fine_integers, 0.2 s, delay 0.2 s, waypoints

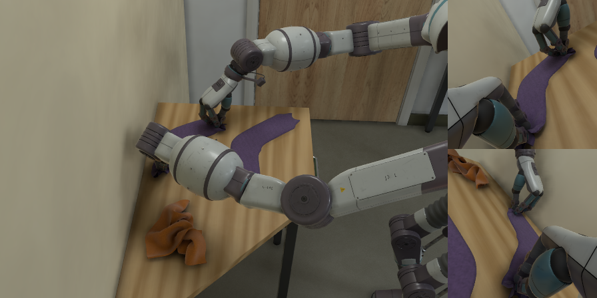R 756 -281 802, 2 2 -100, 87 50 3, 0, tips 20 48 154, 29 57 153, 6 61 154. L 903 -84 802, 1 -4 -100, -25 97 -4, 0, tips 19 -50 153, 30 -65 155, 6 -57 153. Base. Camera 655 1050 2010, 4 -71 -71, -100 -6 0
75595,-28116,80150,15654,27102,430,0,1952,4772,15351,2863,5707,15290,613,6083,15406,90348,-8414,80201,-3989,31057,-612,0,1898,-5039,15286,3033,-6505,15543,615,-5723,15287,0,0,0

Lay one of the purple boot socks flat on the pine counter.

75642,-28117,83076,15717,27064,460,0,2471,7858,14117,2849,4211,14581,697,5230,15008,90402,-8420,83105,-4223,31038,-598,0,2437,-7781,14099,2872,-4389,14638,681,-5174,14959,49,10,6
